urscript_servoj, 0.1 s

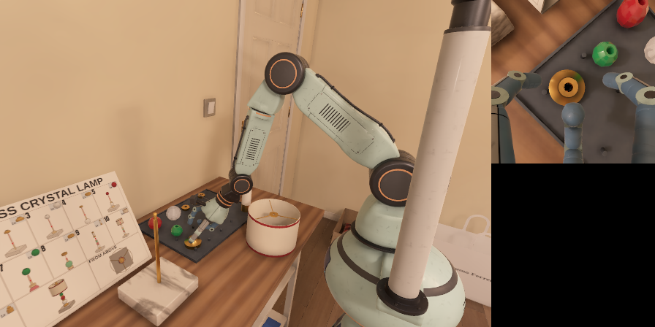R joints -8 44 119 -32 -21 115, 524 125 49, 47 26 -84, 31 -94 -12, 66, tips 0 -52 143, 44 25 147, 18 -10 95. Torso joints 321. Base. Camera 13 726 612, 46 -81 -35, -86 -51 7
servoj([-0.1386, 0.7712, 2.0814, -0.5571, -0.3650, 2.0019])
rq_move(136)
set_thumb([0.000, -0.052, 0.143])
set_index([0.044, 0.025, 0.147])
set_middle([0.018, -0.010, 0.095])
set_torso([0.321])
set_base([0.000, 0.000, 0.0000])

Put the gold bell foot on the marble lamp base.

servoj([-0.1333, 0.7817, 2.0764, -0.5769, -0.3743, 2.0224])
rq_move(140)
set_thumb([0.000, -0.049, 0.142])
set_index([0.045, 0.026, 0.147])
